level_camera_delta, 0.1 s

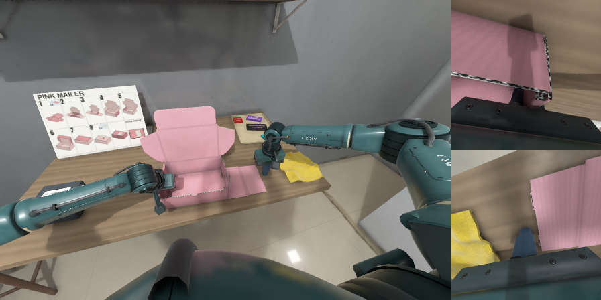R 173 504 430, 1 100 0, -98 1 -18, 0. L -233 492 349, -8 86 50, -98 0 -17, 10. Base. Head -14 41. Camera 516, 0 66 75, 100 0 0

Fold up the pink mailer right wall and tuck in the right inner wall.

R498505500500500500504 L499511501503500501499 B500500500 E500500
